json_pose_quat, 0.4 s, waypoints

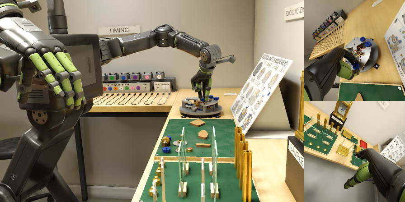R 350 -458 254, 0 0 -100, 100 0 0, 96, tips 15 -12 123, 21 106 124, 4 106 125, -13 107 122, -28 104 102. L 454 381 78, 0 -1 -100, 54 -84 1, 17, tips 15 -29 124, 24 -61 125, 7 -62 125, -11 -42 56, -22 -41 51. Base. Camera 683 -835 344, -36 91 -21, 93 35 -5
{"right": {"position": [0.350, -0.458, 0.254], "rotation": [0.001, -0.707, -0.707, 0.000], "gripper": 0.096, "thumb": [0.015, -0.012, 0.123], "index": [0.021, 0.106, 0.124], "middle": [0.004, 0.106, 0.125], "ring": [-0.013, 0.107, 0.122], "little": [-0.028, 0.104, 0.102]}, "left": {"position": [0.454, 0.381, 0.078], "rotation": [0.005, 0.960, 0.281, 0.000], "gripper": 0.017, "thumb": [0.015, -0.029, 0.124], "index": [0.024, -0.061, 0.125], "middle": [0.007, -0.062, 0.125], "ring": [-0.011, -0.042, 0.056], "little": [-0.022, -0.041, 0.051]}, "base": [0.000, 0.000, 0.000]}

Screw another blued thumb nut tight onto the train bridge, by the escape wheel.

{"left": {"position": [0.454, 0.382, 0.072], "rotation": [0.004, 0.958, 0.285, -0.001], "gripper": 0.002, "thumb": [0.016, -0.038, 0.122], "index": [0.023, -0.057, 0.124], "middle": [0.006, -0.059, 0.124], "ring": [-0.010, -0.042, 0.056], "little": [-0.021, -0.041, 0.052]}}
